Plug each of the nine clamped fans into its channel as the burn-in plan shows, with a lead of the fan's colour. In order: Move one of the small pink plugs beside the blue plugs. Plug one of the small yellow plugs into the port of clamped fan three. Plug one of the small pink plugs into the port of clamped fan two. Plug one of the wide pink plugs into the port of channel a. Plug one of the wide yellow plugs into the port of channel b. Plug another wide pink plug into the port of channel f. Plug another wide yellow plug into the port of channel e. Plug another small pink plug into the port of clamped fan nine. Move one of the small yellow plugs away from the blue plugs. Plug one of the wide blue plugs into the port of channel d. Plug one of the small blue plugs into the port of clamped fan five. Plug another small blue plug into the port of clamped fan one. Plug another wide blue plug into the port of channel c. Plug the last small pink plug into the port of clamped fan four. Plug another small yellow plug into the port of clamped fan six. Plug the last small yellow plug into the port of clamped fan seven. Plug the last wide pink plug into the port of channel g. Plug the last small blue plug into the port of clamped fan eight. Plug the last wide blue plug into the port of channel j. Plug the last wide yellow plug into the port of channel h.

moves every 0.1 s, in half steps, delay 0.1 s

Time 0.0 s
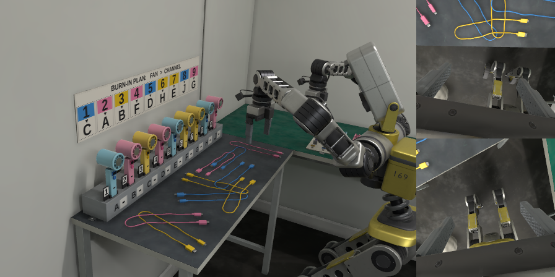C523 R615636640500600500563500577110e673593681 L551637581500600500564500577110e576590514

hold
R500496500 L500496500
R500486500e500486500 L500486500e500486500
R500474500e500472500 L500474500e500472500
R500464500e500462500 L500464500e500462500
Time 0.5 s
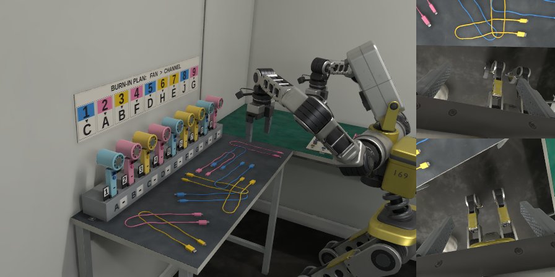C523 R615633640500600500563500577110e673590681 L551633581500600500564500577110e577587514

R500454500e500458500 L500454500e500458502
R500448500e500456498 L500446500e502456502
R500454500e500458498 L500454500e502458502
R500460500e500460500 L500460500e500460500
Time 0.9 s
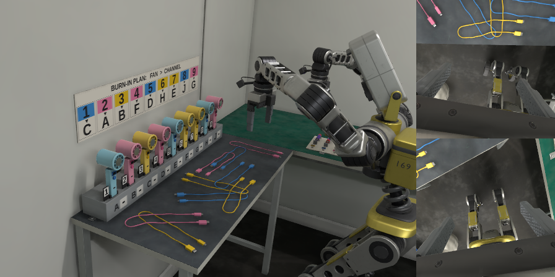C523 R615624640500600500563500577110e673583681 L551624581500600500564500577110e577580514

R500460500e500460500 L500462500e500460500
R500462500e500462500 L500464500e500462500
R500462500e500462500 L500462500e500462500
R500462500e500462500 L500462500e500462500
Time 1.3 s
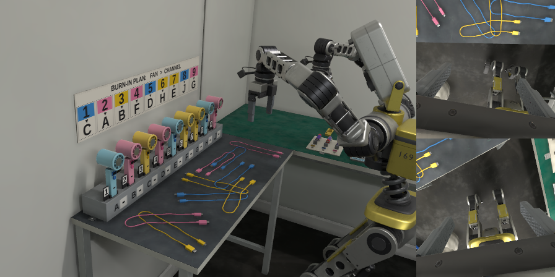C523 R615615640500600500563500577110e673574681 L551615581500600500564500577110e577571514

R500462500e500462500 L500462500e500462500
R500464500e500462500 L500464500e500462500
R500464500e500462500 L500462500e500462500
R500464500e500462500 L500464500e500462500
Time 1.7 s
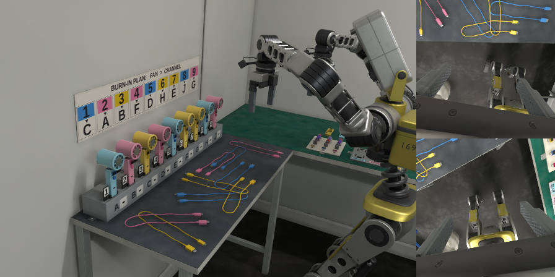C523 R615606640500600500563500577110e673565681 L551607581500600500564500577110e577562514

R500462500e500462500 L500462500e500462500
R500466500e500464502 L500466500e498464498
R500476500e499466504 L500476500e497466496
R500490500 L500490500
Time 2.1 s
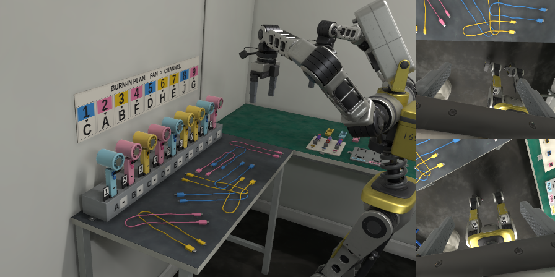C523 R615599640499600500563500577110e673557681 L551599581500600500564500577110e577554514

hold
hold
hold
hold
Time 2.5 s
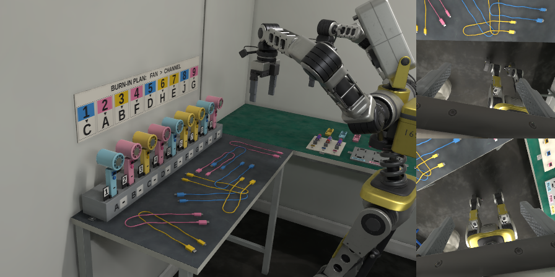C523 R615598640500600500563500577110e673555681 L551598581500600500564500577110e576552514

R500498500
B500500505
B500500516
B500500530
L499500496 B500500543
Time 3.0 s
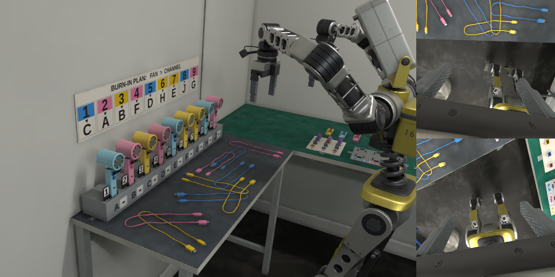C523 R613598638500600500561500579110e667555681 L551598577500600500561500579110e580552510

R498500498 B500500554
B500500562
R500500498 B500500568
B500500572
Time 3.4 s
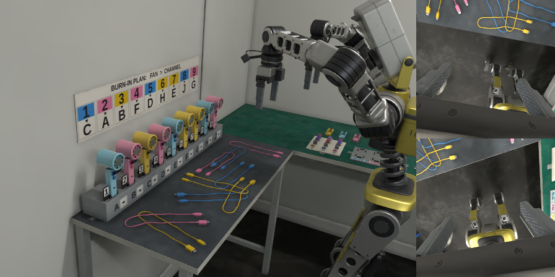C523 R603598627500600500546500589110e648555678 L553598556500600500546500589110e594552493

B500500573
B500500572
B500500568
B500500561
